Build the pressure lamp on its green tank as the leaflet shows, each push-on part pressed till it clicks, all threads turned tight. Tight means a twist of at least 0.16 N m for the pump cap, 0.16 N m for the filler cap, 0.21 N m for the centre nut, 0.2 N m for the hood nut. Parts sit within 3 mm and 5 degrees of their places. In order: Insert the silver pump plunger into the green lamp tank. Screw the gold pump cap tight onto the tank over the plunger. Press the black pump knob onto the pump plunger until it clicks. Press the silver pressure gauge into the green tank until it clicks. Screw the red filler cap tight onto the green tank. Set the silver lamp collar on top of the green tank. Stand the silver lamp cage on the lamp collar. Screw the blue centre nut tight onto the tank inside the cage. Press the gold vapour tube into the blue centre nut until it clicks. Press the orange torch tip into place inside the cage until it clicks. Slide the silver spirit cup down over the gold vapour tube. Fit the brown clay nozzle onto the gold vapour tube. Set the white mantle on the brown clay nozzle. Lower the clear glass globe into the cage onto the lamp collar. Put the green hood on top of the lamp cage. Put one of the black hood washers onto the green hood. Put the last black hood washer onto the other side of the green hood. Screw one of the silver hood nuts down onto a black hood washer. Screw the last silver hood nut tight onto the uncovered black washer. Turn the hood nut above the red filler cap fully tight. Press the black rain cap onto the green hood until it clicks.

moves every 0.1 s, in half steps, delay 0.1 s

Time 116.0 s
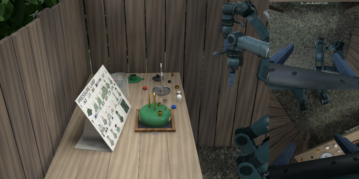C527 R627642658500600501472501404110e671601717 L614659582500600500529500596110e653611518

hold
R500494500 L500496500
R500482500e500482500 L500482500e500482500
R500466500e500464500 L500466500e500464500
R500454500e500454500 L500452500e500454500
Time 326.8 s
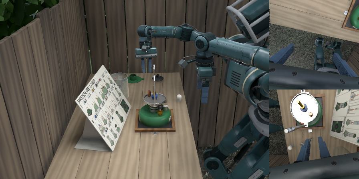C527 R513658616502598481401499487023e569620667 L562637509500600500507500600110e614589455

R562544580494484498500
R558552582503484500500
R552558583513482503500
R548564585520480503500e559512548
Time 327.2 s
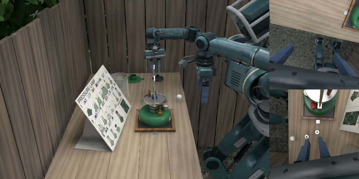C527 R525668634504598479403499476023e583628686 L562637509500600500507500600110e614589455

R547564584524480505500e560510543
R544562581522482507500
R538556569518484506500
R529546555514488505500
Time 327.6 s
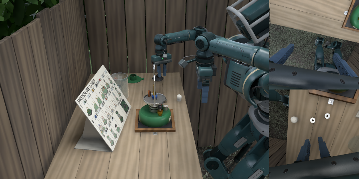C527 R535682652501600495408499462023e596631696 L562637509500600500507500600110e614589455

R515526529508494503500
R506508509504498501500
hold
R498500499
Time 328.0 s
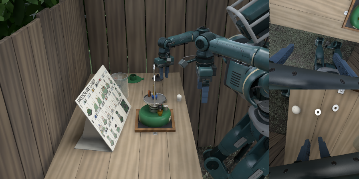C527 R538686658499600501409499458023e602634699 L562637509500600500507500600110e614589455

hold
R500492500e500492500 L500492500e500490500
R500478500e500478500 L500478500e500476500
R500464500e500464500 L500464500e500464500
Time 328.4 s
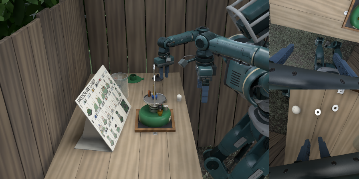C527 R538685658499600501409500458023e601633699 L561636509500600500507500600110e614588455

R500454500e500458500 L500454500e500458500
R500448500e500454500 L500448500e502454501
R500452500e500454500 L500452500e502454501
R500456500e500456500 L500456500e500456500
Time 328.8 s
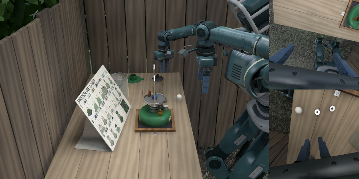C527 R538674658499600501409500458023e601624699 L562626509500600500507500600110e614580455

R500456500e500456500 L500456500e500458500
R500458500e500458500 L500458500e500458500
R500460500e500460500 L500460500e500458500
R500460500e500460500 L500460500e500458500
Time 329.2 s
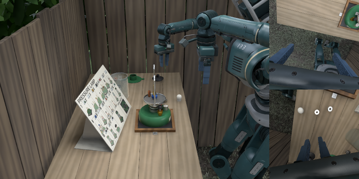C527 R538665658499600501409500458023e601615699 L562616509500600500507500600110e614570455

R500460500e500458500 L500460500e500460500
R500466500e500462500 L500466500e498462499
R500478500e500470500 L500480500e498470496
hold
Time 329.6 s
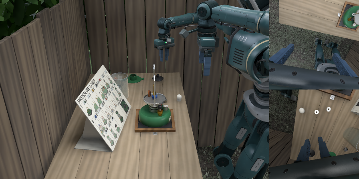C527 R538657658499600501409499458023e601606699 L562608509500600500507500600110e614561455

hold
hold
L500496500
hold
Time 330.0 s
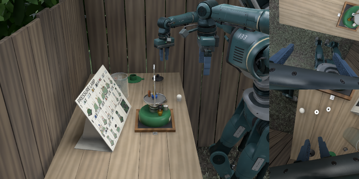C527 R538657658499600501409500458023e601604699 L562608509500600500507500600110e614560455

hold
B500497503
L500500500 B499494506
B498490510
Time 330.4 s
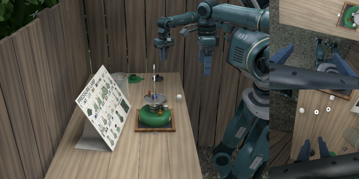C527 R537657658499600501410500457023e601604699 L562608509500600500507500600110e614560455

B498487513
R500500500 B497483517
B497480520
B496477523
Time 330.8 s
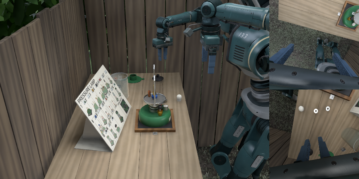C527 R535657659499600501411500454023e597604703 L566608511500600500503500600110e620560459

B496474526
B496471529
B496469531
B495467533
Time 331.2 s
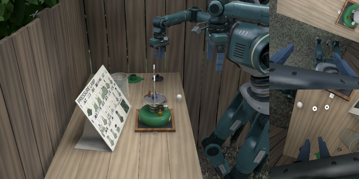C527 R530657662499600501416500445023e587604712 L575608518500600500493500600110e634560472

B495465535
B495463537
B495463538
B495462539
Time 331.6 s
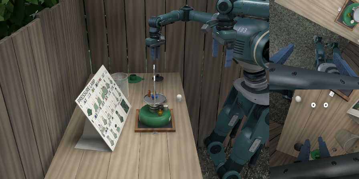C527 R525657664499600501422500438023e578604718 L583608525500600500484500599110e644560483

B495461539
B495460539
B494461539
B494461539
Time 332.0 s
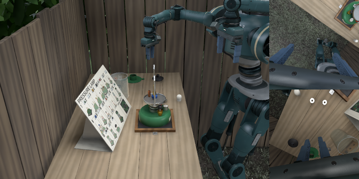C527 R517657666499600500430500429023e564604726 L591608535500600500472500596110e658560500

B495462538
B495464537
B495466535
B495467534
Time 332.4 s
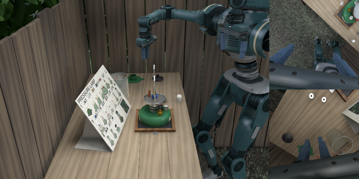C527 R509657667499600500439500421023e546604734 L600608546500600500460500592110e671560523

B496469531
B496471529
B496473526
B496477523
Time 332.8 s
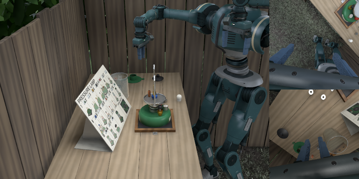C527 R504657668499600500446500416023e537604736 L604608554500600500453500588110e676560535

B497480520
B498483517
B498486514
B498490510
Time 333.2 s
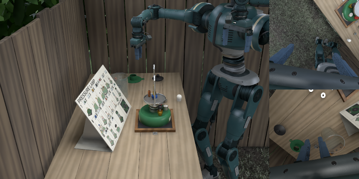C527 R501657668499600500451500413023e529604738 L607608560500600500448500585110e680560546

B499494507
hold
hold
hold
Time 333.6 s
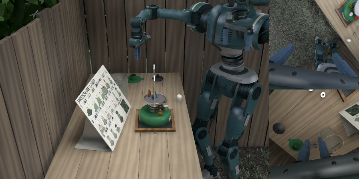C527 R500657667499600500452500412023e526604738 L608608562500600500446500584110e682560550

hold
R485504513
R465510529500500500533
R447528543
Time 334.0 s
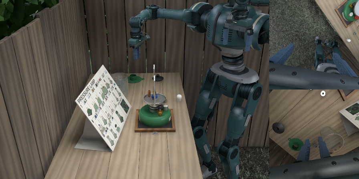C527 R497658669499600500452500412023e526604739 L608608562500600500446500584110e682560550

R438542551
R435548556
R433550557
R432550556
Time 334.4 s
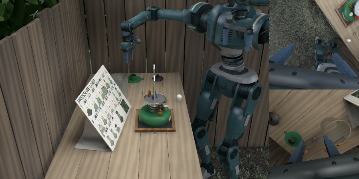C527 R484666680499600500452500412056e528607742 L608608562500600500446500584110e682560550

R433552555
R440558549
R446568544500498500500
R459582534
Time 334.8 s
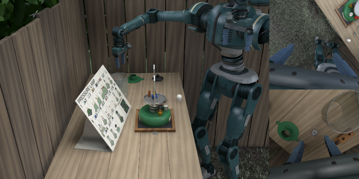C527 R470679691500600500453500412056e527611740 L608608562500600500446500584110e682560550

R474592521
R488598509e491530473
R496596502
R500582500
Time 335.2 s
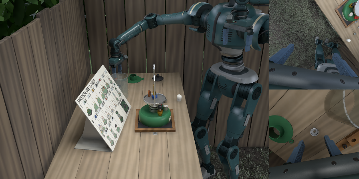C527 R465699695500600500453500412056e525617735 L608608562500600500446500584110e682560550

R500564500
R500536500
hold
hold
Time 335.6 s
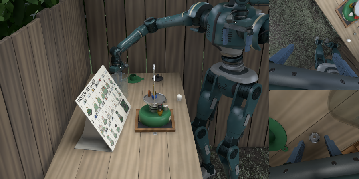C527 R466711695500600500453500412056e524623730 L608608562500600500446500584110e682560550

hold
hold
hold
R498516499
R498532499502500501487
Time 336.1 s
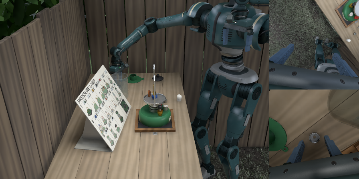C527 R465711695500600500453500412056e524623730 L608608562500600500446500584110e682560550

R500532497
R500522500
R500512500
hold
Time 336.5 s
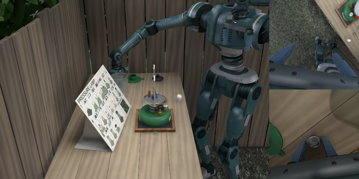C527 R465717695500600501453500412043e524626727 L608608562500600500446500584110e682560550

hold
R500500500500500500479
hold
hold
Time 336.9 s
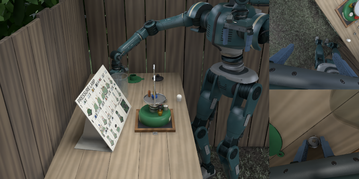C527 R465717695500600501453500412033e524627727 L608608562500600500446500584110e682560550

hold
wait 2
R500468500
R500432500
R500406500
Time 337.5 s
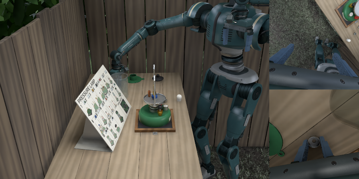C527 R465715695500600501453500412032e524625728 L608608562500600500446500584110e682560550

R500396500
R500392497
R501394488
R506400469500502500500
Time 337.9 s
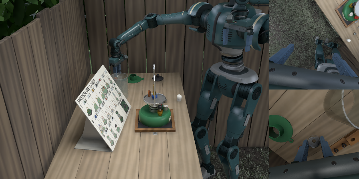C527 R465693695499600501453500412032e525616736 L608608562500600500446500584110e682560550

R509408449
R511428426500504500500e483474469
R515446411501504498500e478480453
R518462401501504498500e477484445
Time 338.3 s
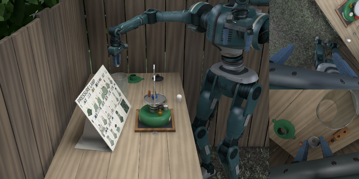C527 R467673685499600501451500413032e524610734 L608608562500600500446500584110e682559550

R519470396498506499500
R519470396
R519470399500504500500
R525470398500506500500
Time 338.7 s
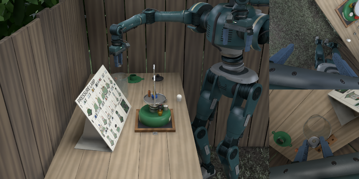C527 R471666663500600501448500414032e519607721 L608608562500600500446500584110e682560550

R531470397499506502500
R534470400499506502500
R540470405500504500500
R546470407500504500500
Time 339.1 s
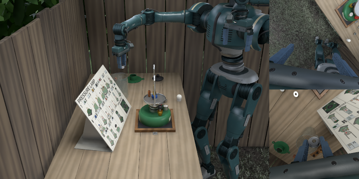C527 R478659641499600501445500417032e517604706 L608608562500600500446500584110e682560550

R550470408500506500500
R555470411498506499500
R560470415498504499500
R565470419500504500500
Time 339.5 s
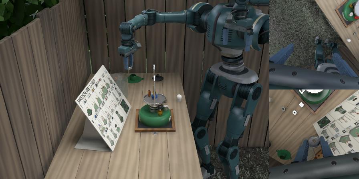C527 R491652619500600500441500419032e519601687 L608608562500600500446500584110e682560550

R568470421500506500500
R570470422
R570472422500504500500
R570474422499506502500
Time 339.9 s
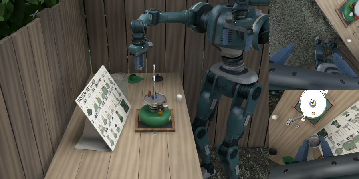C527 R504646604500600501439500421032e522598677 L608608562500600500446500584110e682560550

R568484424499506502500
R552524442e525506451
R535566461498502499500e513524470
R515582484
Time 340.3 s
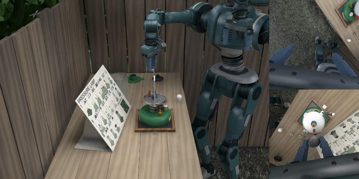C527 R518645589499600500436500423032e529597663 L608608562500600500446500584110e682560550

R504570495
R500540500500500500500
hold
R500500500
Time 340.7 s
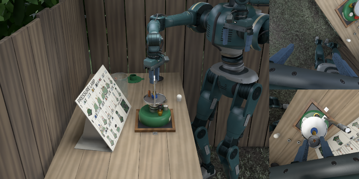C527 R520659587500600500435500424032e529603662 L608608562500600500446500584110e682560550

hold
R499500502
R499504502502500501500
R497506500
R498508499
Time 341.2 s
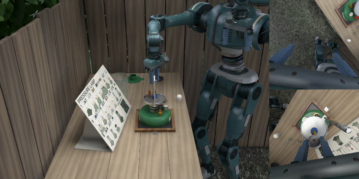C527 R520659587499600501435500424032e529603662 L608608562500600500446500584110e682560550

R500508500
R500510500
R500510500
R500510500
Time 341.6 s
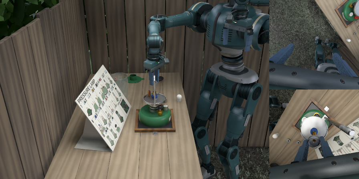C527 R520661587499600501435500424032e529604662 L608608562500600500446500584110e682560550

R500510500
hold
hold
hold
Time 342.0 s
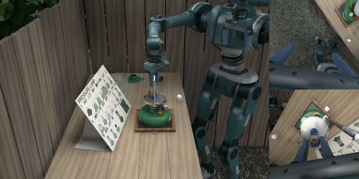C527 R520663587499600501435500424032e529605662 L608608562500600500446500584110e682560550

R500516500
R500532500
R500538500
R500532500
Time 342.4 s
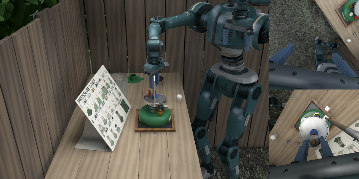C527 R520666587499600501435500424032e529607661 L608608562500600500446500584110e682560550

R500524500
R500516500
hold
hold
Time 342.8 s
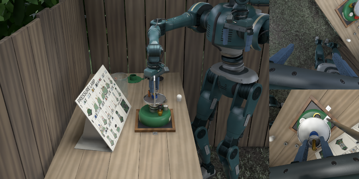C527 R520672587499600501435500424032e529610661 L608608562500600500446500584110e682560550

hold
R500500500500500500511
hold
hold
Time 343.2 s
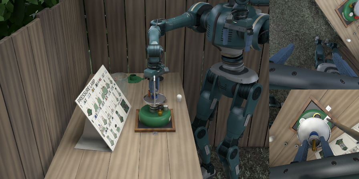C527 R520672587499600501435500424038e529610661 L608608562500600500446500584110e682560550

hold
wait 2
R500466500
R500428500
R500402500
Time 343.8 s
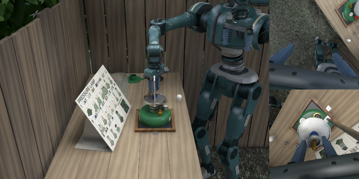C527 R520669587499600501435500424043e529609661 L608608562500600500446500584110e682560550

R500394500
R498390503
R495396514
R483418542
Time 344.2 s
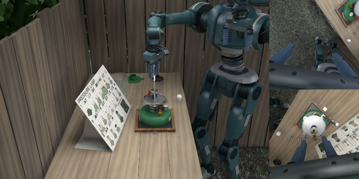C527 R519647587499600501435500424043e530597662 L608608562500600500446500584110e682560550

R468450571500502500500
R459494590
R458528594501502498500
R461546594501504498500
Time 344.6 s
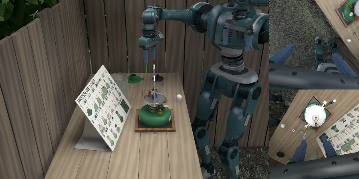C527 R513636600498600500435499424043e524592674 L608608562500600500446500584110e682560550

R461548594
R460548595500502500500
R458546594
R460546592500502500500
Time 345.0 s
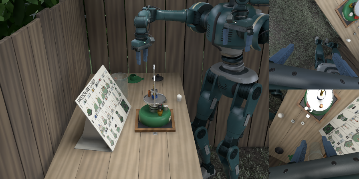C527 R504646621499600500433499426043e518598695 L608608562500600500446500584110e682560550

R460546592
R461546594501502498500
R458546594
R458546594500502500500
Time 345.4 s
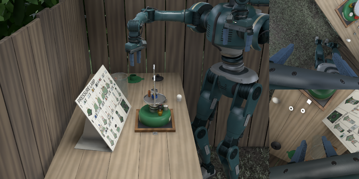C527 R495655641499600500432499426043e518603713 L608608562500600500446500584110e682560550

R460546592
R461546594500502500500e518510562
R461546594
R460544592500504500500
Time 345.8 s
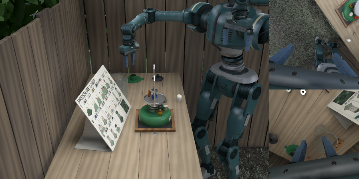C527 R486666661499600500431500427043e522607728 L608608562500600500446500584110e682560550

R458546594
R458548594
R460546592500502500500
R461544594
